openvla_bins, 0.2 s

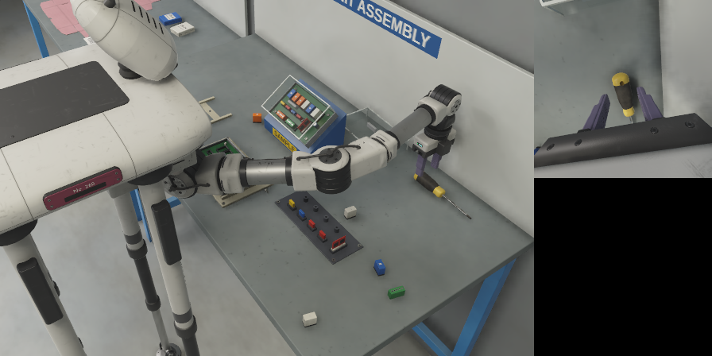R 447 -29 1474, 1 74 67, 84 -38 40, 49. Base. Camera 1044, -1 -73 -68

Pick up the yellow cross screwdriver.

127 138 135 128 128 128 113 128 128 128
